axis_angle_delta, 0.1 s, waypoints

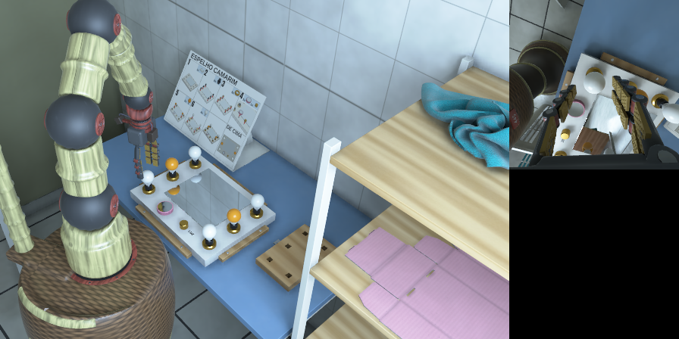R 451 134 139, 1 1 -100, 100 2 1, 64. Base. Camera -645 -665 1307, 70 27 -66, 40 -92 5

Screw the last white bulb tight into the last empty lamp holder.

position: 0.0 -0.5 1.1; rotation: 0.00 0.01 1.00 7.8
base: 0.0 0.0 0.0
